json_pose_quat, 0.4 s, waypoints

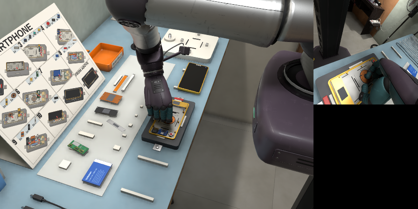R 391 -104 13, -7 -12 -99, -51 86 -7, 5, tips 18 32 106, 18 62 108, 7 43 74, -10 40 66, -21 39 59. Camera 189 556 674, 25 -71 -66, -94 -34 1
{"arm": {"position": [0.391, -0.104, 0.013], "rotation": [0.050, 0.260, -0.963, 0.048], "gripper": 0.005, "thumb": [0.018, 0.032, 0.106], "index": [0.018, 0.062, 0.108], "middle": [0.007, 0.043, 0.074], "ring": [-0.010, 0.040, 0.066], "little": [-0.021, 0.039, 0.059]}}

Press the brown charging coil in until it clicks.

{"arm": {"position": [0.390, -0.101, 0.012], "gripper": 0.006, "thumb": [0.018, 0.031, 0.106], "index": [0.017, 0.062, 0.108], "little": [-0.021, 0.040, 0.059]}}
